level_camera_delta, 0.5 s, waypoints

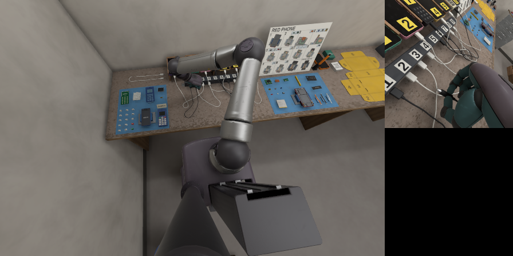R 22 699 559, 0 100 0, 98 0 22, 0, tips 18 36 106, 19 54 107, 7 45 63, -10 43 56, -22 42 51. Base. Camera 794, 0 93 36, 100 0 0

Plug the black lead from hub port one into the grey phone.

R427518583501509501500t501508497i502491494r500500500l500500500
